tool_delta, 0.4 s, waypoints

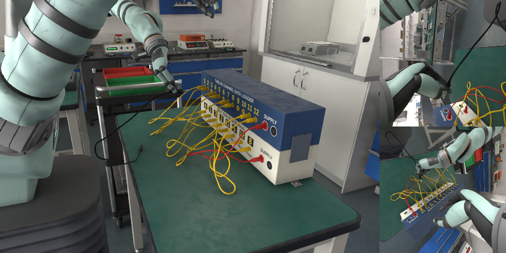R 53 6 691, 56 80 -21, -31 43 85, 9, tips 13 24 104, 13 54 105, 6 37 62. L -44 203 737, 52 85 -3, 1 2 100, 0, tips 13 -31 105, 13 -50 106, 6 -38 53. Base. Camera 458, 0 39 92, 100 1 0

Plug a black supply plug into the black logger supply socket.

R500500500500500500501t500500500i500500500m500500500 L455447561494499488499t502483493i503518493m500500500 B500500500
